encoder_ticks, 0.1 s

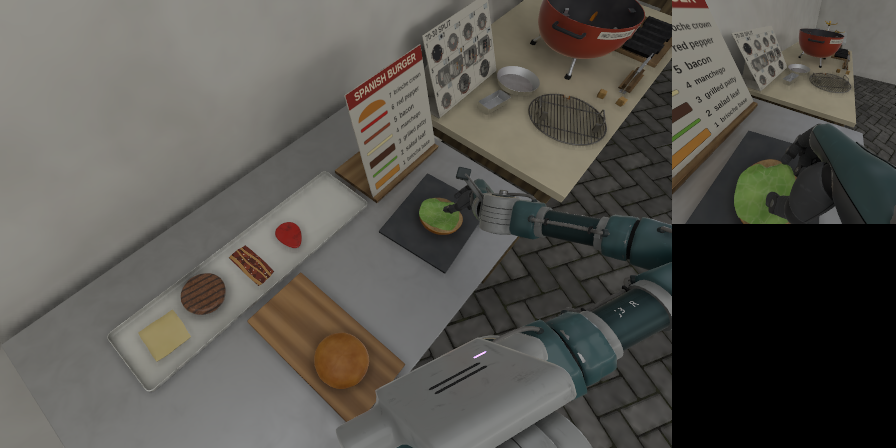R joints 47 118 -74 124 37 -45 134, 365 -545 102, 49 8 -87, 18 -98 1, 25, tips 15 19 124, 15 75 125, 6 43 74, -10 41 66, -22 39 60. Torso joints 678. Base. Camera 127 94 878, 40 -40 -83, -66 -75 4
2582,3396,1208,3460,2472,1537,3572,25,15,19,124,15,75,125,6,43,74,-10,41,66,-22,39,60,678,0,0,2048

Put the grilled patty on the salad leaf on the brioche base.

2582,3396,1208,3459,2472,1537,3572,30,15,11,126,15,83,126,6,45,80,-10,41,68,-22,39,60,678,0,0,2048
